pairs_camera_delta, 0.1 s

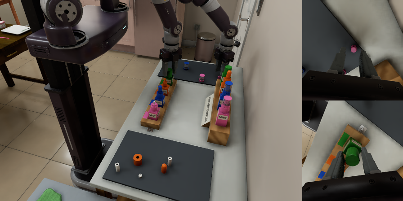R 90 -141 1074, -1 78 62, 89 -27 36, 41. L 368 -157 1157, 0 78 62, 39 57 -72, 35. Base. Camera 646, 1 -78 -62

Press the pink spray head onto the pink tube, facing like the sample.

R: position x=+0 y=+0 z=+0 rotation rx=+0.1 ry=-6.8 rz=-5.3 | L: position x=+0 y=+0 z=+0 | base forward=+0 left=+0 turn_left=+0.0
